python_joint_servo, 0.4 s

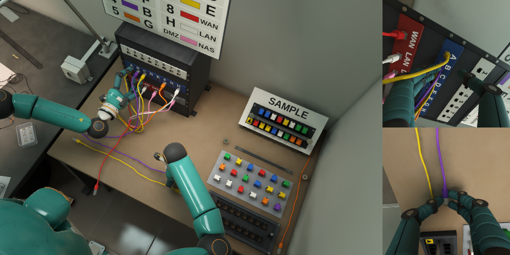R joints 60 54 -57 99 72 -87 54, 452 -222 42, 0 0 -100, 100 -1 0, 7, tips 0 -13 145, 12 11 147, -12 10 147. L joints 78 34 -89 88 -21 -76 -43, 671 71 208, 100 2 2, -3 41 91, 38, tips 0 30 145, 12 -18 141, -12 -31 147. Torso joints 481. Base. Camera 161 -394 1171, 40 17 -90, 46 -89 3
right.servo_j([1.040, 0.951, -0.999, 1.733, 1.249, -1.519, 0.946])
right.gripper.move(0.007)
right.move_thumb(0.000, -0.013, 0.145)
right.move_index(0.012, 0.011, 0.147)
right.move_middle(-0.012, 0.010, 0.147)
left.servo_j([1.367, 0.593, -1.555, 1.531, -0.364, -1.325, -0.753])
left.gripper.move(0.038)
left.move_thumb(0.000, 0.030, 0.145)
left.move_index(0.012, -0.018, 0.141)
left.move_middle(-0.012, -0.031, 0.147)
torso.move(0.481)
base.move(0.000, 0.000, 0.000)

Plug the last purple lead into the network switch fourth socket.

right.servo_j([1.226, 0.858, -0.991, 1.690, 1.341, -1.647, 0.699])
right.gripper.move(0.000)
right.move_thumb(0.000, -0.004, 0.142)
right.move_index(0.012, 0.002, 0.143)
right.move_middle(-0.012, 0.004, 0.145)
left.servo_j([1.466, 0.623, -1.744, 1.625, -0.283, -1.416, -1.140])
left.gripper.move(0.049)
left.move_index(0.012, -0.039, 0.147)
left.move_middle(-0.012, -0.029, 0.147)
torso.move(0.480)
